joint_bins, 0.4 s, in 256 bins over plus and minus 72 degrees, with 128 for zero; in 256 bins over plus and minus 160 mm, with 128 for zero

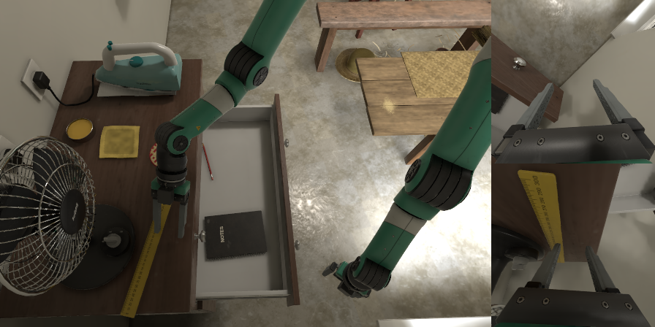R joints 5 38 50 -155 55 140, 584 -164 333, 57 30 -76, -46 89 0, 50. L joints 9 43 5 0 -48 -9, 378 262 154, 0 0 -100, 0 100 0, 80. Torso joints 429. Base. Camera 619 103 1081, -36 -28 -89, -63 78 1

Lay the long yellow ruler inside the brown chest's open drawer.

134 131 121 133 127 118 159 128 128 128 128 128 128 255 128 128 128 128
